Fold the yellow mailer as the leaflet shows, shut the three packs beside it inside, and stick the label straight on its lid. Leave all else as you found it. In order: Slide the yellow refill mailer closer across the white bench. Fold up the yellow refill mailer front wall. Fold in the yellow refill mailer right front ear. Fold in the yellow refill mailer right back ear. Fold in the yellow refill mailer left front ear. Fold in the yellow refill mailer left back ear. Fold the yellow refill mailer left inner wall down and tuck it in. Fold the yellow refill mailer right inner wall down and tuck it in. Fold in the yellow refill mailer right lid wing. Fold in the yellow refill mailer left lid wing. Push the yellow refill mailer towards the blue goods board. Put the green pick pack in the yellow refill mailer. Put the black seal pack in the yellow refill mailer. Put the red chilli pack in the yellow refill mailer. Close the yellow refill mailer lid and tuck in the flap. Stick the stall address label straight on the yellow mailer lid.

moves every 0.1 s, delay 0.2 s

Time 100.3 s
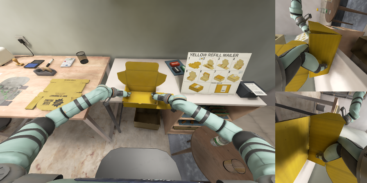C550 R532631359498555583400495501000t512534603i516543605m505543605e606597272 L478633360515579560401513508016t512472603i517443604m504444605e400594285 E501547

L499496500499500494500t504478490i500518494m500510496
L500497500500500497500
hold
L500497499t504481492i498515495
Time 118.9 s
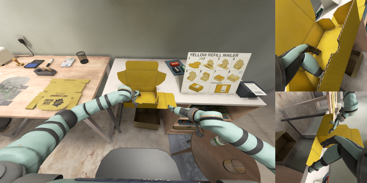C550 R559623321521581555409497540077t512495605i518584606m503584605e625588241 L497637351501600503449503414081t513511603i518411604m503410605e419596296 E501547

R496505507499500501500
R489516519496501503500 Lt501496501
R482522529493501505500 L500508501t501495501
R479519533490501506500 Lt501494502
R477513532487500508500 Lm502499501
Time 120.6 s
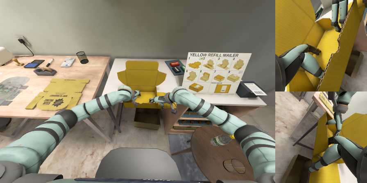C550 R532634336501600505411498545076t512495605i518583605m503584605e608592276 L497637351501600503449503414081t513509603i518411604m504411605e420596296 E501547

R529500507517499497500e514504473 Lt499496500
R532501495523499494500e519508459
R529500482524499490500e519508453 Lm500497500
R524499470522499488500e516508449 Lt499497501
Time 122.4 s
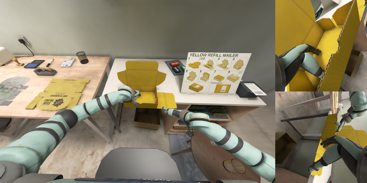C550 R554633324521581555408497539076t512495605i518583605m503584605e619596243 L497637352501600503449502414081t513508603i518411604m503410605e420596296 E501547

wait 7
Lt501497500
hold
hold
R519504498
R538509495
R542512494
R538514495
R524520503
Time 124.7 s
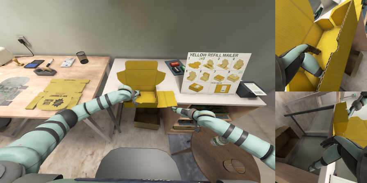C550 R573646334522580556408498538071t512498605i518580606m504582605e625587246 L497638352500600502449502414081t514507603i518411604m503408604e420596296 E501547

R497476496512496483500 Lm501502502
R496472498507498495500m500501500 Lm501503502
R496469500504499504500 Lt500498500
R494468501502499509500m499501500 Lm501504502
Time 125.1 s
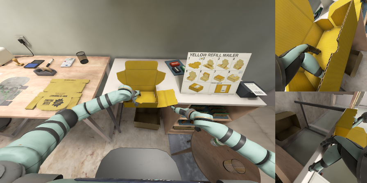C550 R572637335538557573407520532074t512496604i518582606m504582605e622592242 L497638352500600501449501414081t513507603i518411604m504407604e420596296 E501547

R492469502501498510500t500502500i500498500m499499500e508486501 Lm501505502
R488472504501496511500t500506501i500497501m499498500
R484474507501493512500t501516501i500491501m500494500 Lm501506502
R479476509500492512500t501525500i499485501m500491500 Lm501507502
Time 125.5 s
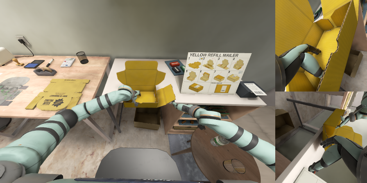C550 R570624335530558576405510530073t512496605i518582606m504582605e626586241 L497638352500600502449502414081t513507603i518411604m504407605e420596296 E501547

R476480509498493512500t501518500i500489500m500494500
R473484510496495511500t500489499i500506499m499504500 Lm501508502
R472488512494498510500t499488499i500505499m499501500 Lm501508502
R470491514493502510500t499485499i500508499m499505500 Lm501509502
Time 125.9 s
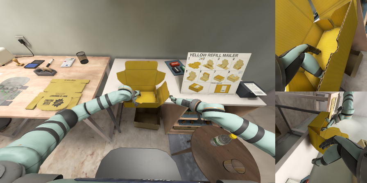C550 R561614338512562578402492520041t513517605i517569607m504574605e628580248 L497638352500600502449502414081t513508603i518411604m503408605e420596296 E501547

R469492516491504510500m500504499
R470496519491501509500 Lt500497501m501510503
R473500522492498508500t500497500m500504500
R476505524492496507500i500501500
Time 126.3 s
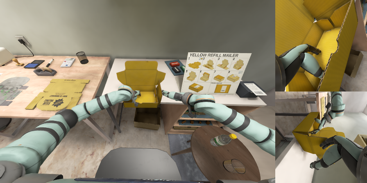C550 R548610343502571571405480523062t512503605i518577606m503577605e622584259 L497638352500600502449502414081t513508603i518411604m503408605e420596296 E501547

R479509524491493506500m500500501e486492532 Lm501510502
R483514522491490505500i501503499m500498500e489486531 Lm501511502
R487516519493489505500i501504499
R493510512496493503500i501504499 Lm501511502
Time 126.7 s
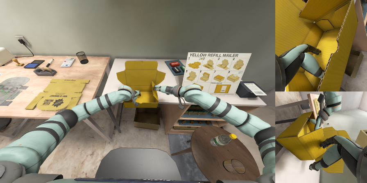C550 R537613353490579561406472521066t512500605i517576606m503581605e616583274 L497638352500600502449502414081t513508603i518411604m503408605e420596296 E501547

hold
R499499500i501503500 Lm501511502
Lm501512502
Lt499496500
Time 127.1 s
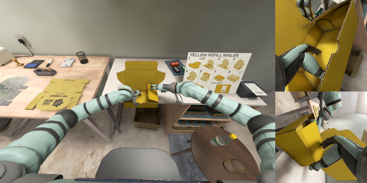C550 R533617358480582554406469513067t512500605i518579605m503579605e613579280 L497638351501600502449502414081t513509603i518411604m504409605e420596295 E501547

hold
Ri500501500
Lm501513503
R499500500i501500500 Lt499497501m501514503
Ri501500500
Lm501515502
Ri501499500
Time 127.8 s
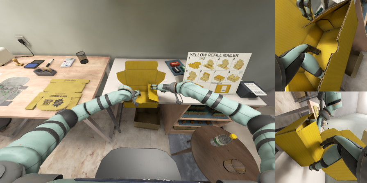C550 R533617358480582554406469513067t512500605i517580605m503579605e613579281 L497638352501600502449502414081t513508602i518411604m503409605e420596296 E501547

hold
hold
Lm501515502
Ri501498501
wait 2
Ri500497500
hold
R498501501500499499500t500501500m500497500 Lm501516502
R495508503501495499500t500502500m500499500
R492514505502490498500t501511501i500493501m500496500
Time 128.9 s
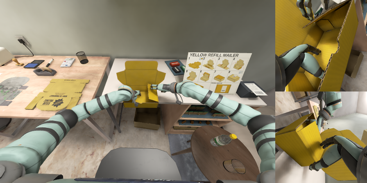C550 R533617358480582554406469513067t512500605i518579605m503579605e613579280 L497638352501600502449502414081t513509603i518411604m503409605e420596295 E501547

R491514504502492496500t501520500i500487501m500493500
R492512502501496495500t501522499i500486500m500492500 Lt499497500
R494511500500499493500t501523496i500483498m500491499 Lm501512503
R496510499499500492500t502522494i500483497m500490498
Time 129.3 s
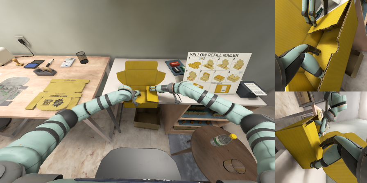C550 R531622359477581553404472502053t513509606i517573606m503575605e609582283 L497637352501600503449503414081t513508603i518411604m503413605e419596296 E501547

R496512499498500493500t503513497i500492499m500495499 Lm501509503
R496514499496499494500t503505499i500499500m500501500
R496514499494499495500t502500501i500503501 Lm502507502
R498513499493499496500t501501501i500501501m500501501e494496509 Lm502506502
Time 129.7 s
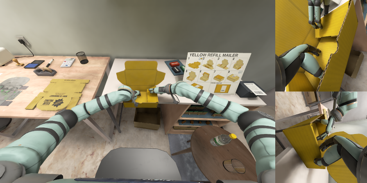C550 R530627359485584552402482502030t509519604i517560605m503564604e607581286 L497637352501600503449503414081t512507603i518411604m503415606e419596296 E501547

R500510500492499496500i500499500m500498500 Lm502505502
R501507500492499496500t503501500i501499500m500498501
R501506500492500496500m500496501 Lm501504502
R501506501492500494500m500496501 Lm501503502
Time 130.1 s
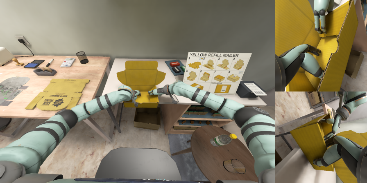C550 R530632358490589544401488501037t510516605i517564606m503566605e605579289 L498637352501600503449503414081t513506603i518411604m504414606e420596296 E501547

R501506502491500492500m500495500 Lm501502502
R502506502491500490500t501507499i500495499m500499499
R501504501494500493500t502518495i500487497m500496498 Lm501501501
Rt503527491i499482495m500493497 Lm501500501
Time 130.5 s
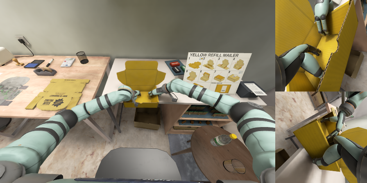C550 R531635358498595532400497502034t512516605i518564606m503562606e602577294 L497637352501600503449503414081t513506603i518411604m504414606e420596296 E501547

Rt503525491i499482495m500492498
Rt502525491i499481495m500492498 Lm501499501
R499499500t503525491i500482495 Lm501498501
Rt502519494i500487497m501495499
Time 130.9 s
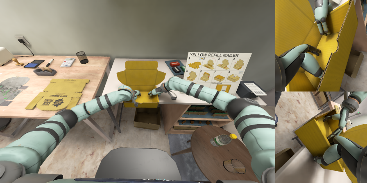C550 R532636358504596527400503502023t513523603i517559605m503559604e600575296 L497637351501600503449503414081t513506603i518411604m504414606e419596296 E501547

R500499500500500503500m501496499 Lm501497501
R502499500500500506500t502522492i500487496m500496499 Lm501496501
R503499501500500508500t503525490i500485495m500495498
R504500501501500509500t503522492 Lm501495500
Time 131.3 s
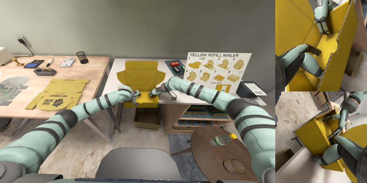C550 R532636358502596527400501502021t512523604i517557605m504557604e600576295 L497637351501600503449503414081t513506603i518411604m504414606e420596296 E501547

R503499500501500511500t502516495i500488497m500496499
R503499500500500513500t502513496i500489497 Lm501494500
R502499500500500510500 Lm501494500
R502499500500500505500t502515495i500487496m500493498 Lt500500501m501493500
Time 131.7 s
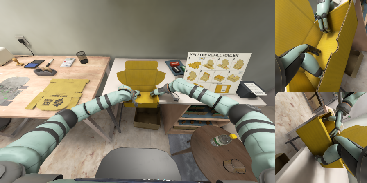C550 R533636358488595528401487502017t512527603i517556605m503557604e602580291 L497637351501600503449503414081t513505603i518411604m504413605e420596296 E501547

R501499501500500502500
Rt503516495i499485496m500492498 Lm501492500
R500499500t503514496i499487496
Lm500491500
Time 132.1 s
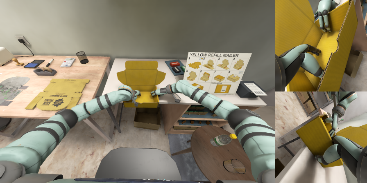C550 R533636358479594528403478502016t512528603i518556605m503557605e603584289 L497637351500600502449502414081t513505604i518411604m504413605e420596296 E501547

Rt503514495 Lt500501499
hold
Lm500498500
Lm500501500
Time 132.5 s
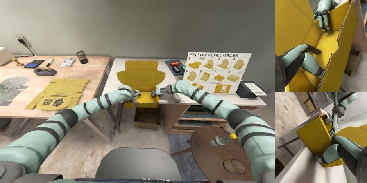C550 R533636358479594528403478502015t512528603i518555605m503556605e602584289 L497637351500600501449501414081t513505604i518411604m504407605e420596296 E501547

Lm500502500
Lm500504501
Rt503516494i499486495m501493497 Lm500505501
Rt503519492i499484494m501492496 Lm500506502
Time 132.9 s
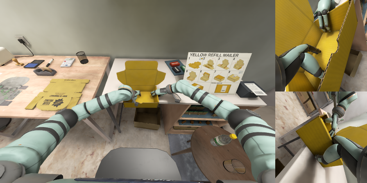C550 R533636358479594528403478502014t512529603i518555605m503556605e603584288 L497638351500600501448501414081t513506603i518411604m504404604e420595296 E501547

Rt504521491i499483493m501491496 Lm500507502
Rt503514495i499488496m500494498 Lm500508502
Rt503512496i499490497 Lm500509503
Lm500510503
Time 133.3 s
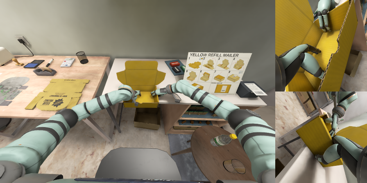C550 R533636358479594528403478502012t513530603i518553604m504554604e602584288 L497638351500600501448501414081t513506603i518411604m504405604e420595296 E501547

Rt503514495i500489496m500494498 Lt501499501m500511503
hold
Lm500512503
Lm500513503
Lm500514503
hold
Rt502510497i499492498m500496499 Lm500515502
Rt500503499i500498499m500499499 Lt502498500m500516502
Rt500499500i500501500m500501500
Rt500499500i500501500m500501500 Lm500516502
Rt500499500i500501500m500502500
Ri500501500m500501500 Lm500515503
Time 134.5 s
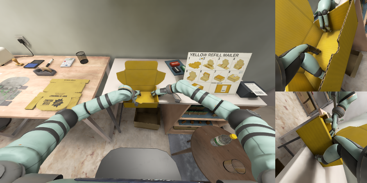C550 R533636358479594528403478502014t513528603i518554605m504555604e602584288 L497637351500600502448502415081t513507603i518411604m503409604e420595296 E501547

R499499500500500499500
R497499500500500493500m500499500
R495500500500500487500t501500500i500499500
R494500500500500484500 Lm500512502
R495499500499500485500t500497501i500499501m500499501
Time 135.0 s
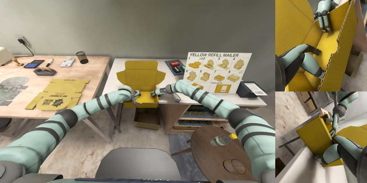C550 R533636358483595528402482502016t512527603i518555605m504556604e602582289 L497637351501600502448502415081t513507603i518411604m504412605e419596296 E501547

R497498500499500491500i500497501m500497501
Rt500498501m500496501
Ri500495500m500495500 Lm499511502
R500500500i500493500m500495500 Lm499511503
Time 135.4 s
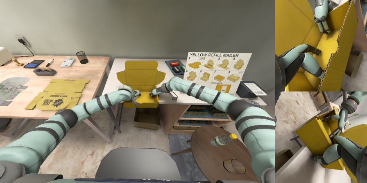C550 R532636358502596527400501502018t513523604i518553605m504554605e600576295 L498637351501600502448502415081t513507603i518411604m504412605e420596295 E501547

Ri500493500m500494500
Ri500497499m500494500
Rt501509498i499493497m500498498 Lm499510502
Rt502520493i499487494m500495496
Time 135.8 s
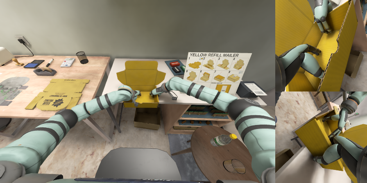C550 R532636358502596527400501502014t513522605i518549607m504549606e600576295 L498637351501600503448503415081t513507603i518411604m504411606e420596296 E501547

Rt503530488i498481491m500492495
R501500500500500502500t503529488i498481491
R501499500500500509500t502524491i498484493
R502498499500500515500t503524489i497486493 Lm500509502
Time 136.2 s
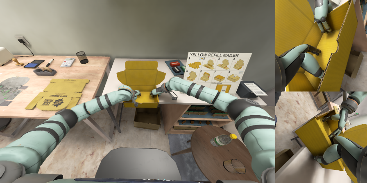C550 R532636358502596527400501502009t513525604i519546605m503547604e600576295 L498637351501600503448503415081t513507603i518411604m503411606e419596295 E501547

R503498500501500519500t503526488i498485492m501494497
R503498500501500519500t503521491i499487493m501494497 Lm500508502
R502498500501500513500t503517493i498488494m501495497
R501498500500500507500t502515495i497488495
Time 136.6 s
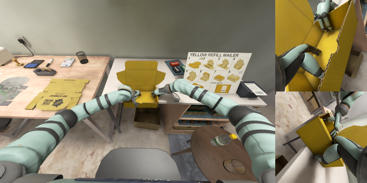C550 R533636358483595527402482502004t512529603i519544605m503546604e602582289 L497637351501600503448503415081t513507603i518411604m503412606e419596295 E501547

R501498500500500503500t503519493i495487494m500493496 Lt502499500
Rt503522491i495486493m500492496 Lm499508501
Rt504525489i496484492 Lm499508501
Ri493485492
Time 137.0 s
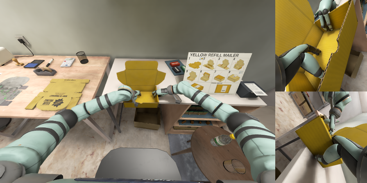C550 R533636358471592528405470502004t512528603i521544605m504546604e602587286 L498637351501600503448503415081t513506603i518411604m504411606e420596295 E501547

Rm501492495 Lm499508502
Rm501491495
hold
Lm499507502
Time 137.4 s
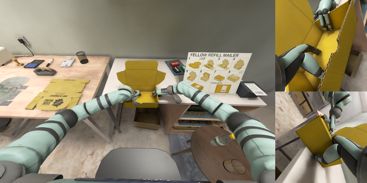C550 R533636358472592528405470502004t512529603i519544605m504546605e603587286 L498637351501600502448502415081t513506603i518411604m504411605e420596296 E501547

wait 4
R499499499503500491500 Lm498507502
R498501499505500480500e505473515
R497502499506500476500
R498502499506500477500
R499502500504500485500
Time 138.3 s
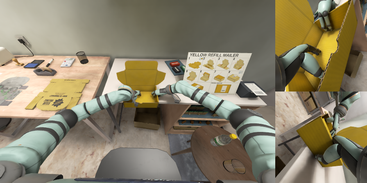C550 R533636358486594532401485502003t512529603i519545605m504546605e603581290 L497637351501600502448502415081t513506603i518411604m503411605e419596296 E501547

R501502500
hold
hold
hold
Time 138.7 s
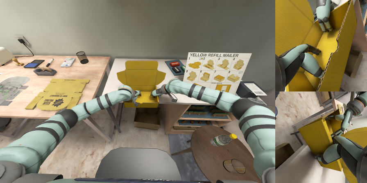C550 R533636358507593537400507502004t513528604i518544605m504545604e603574295 L498637351501600502448502415081t513506603i518411604m503410605e420596296 E501547

hold
Lm499507503
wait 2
Lt503500500
Rm500494497
